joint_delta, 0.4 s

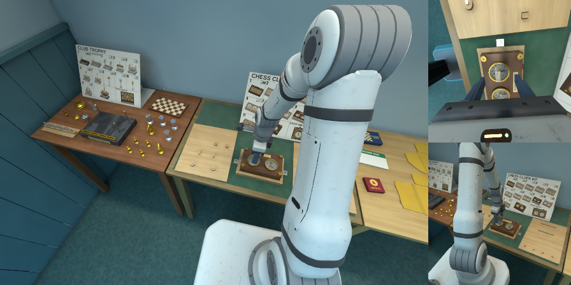R joints -12 28 126 0 26 105, 472 86 105, 0 0 -100, 100 -4 0, 66. Torso joints 520. Base. Camera -3 166 764, 60 13 -79, 21 -98 0

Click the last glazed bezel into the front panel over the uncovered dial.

R544419476501606455500
